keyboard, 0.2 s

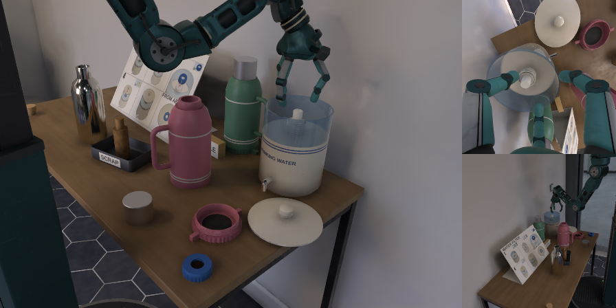R 159 308 854, 1 100 0, -99 1 12, 77, tips 0 -47 153, 41 24 153, -40 23 153. Base. Camera 571, 2 48 87, 100 -4 0

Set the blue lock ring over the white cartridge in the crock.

> a27 f7 s41 e2
